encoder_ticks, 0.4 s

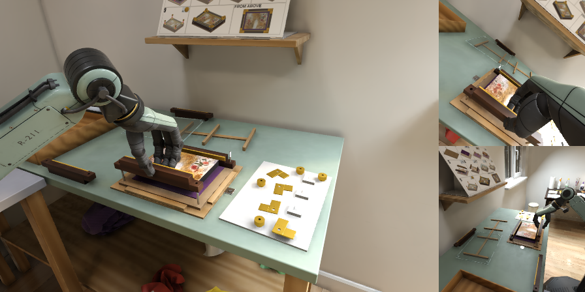R joints 65 -16 134 23 -89 -35, 302 -253 92, -1 0 -100, 91 -41 -1, 17, tips 19 38 148, 27 74 149, 6 74 149, -16 73 145. Torso joints 681. Base. Camera -224 -425 411, 89 4 -46, 2 -100 -3
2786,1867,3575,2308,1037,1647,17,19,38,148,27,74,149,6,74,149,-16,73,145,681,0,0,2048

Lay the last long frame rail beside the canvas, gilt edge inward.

2786,1860,3560,2308,1057,1638,2,19,57,142,27,63,147,6,68,147,-16,70,145,681,0,0,2048
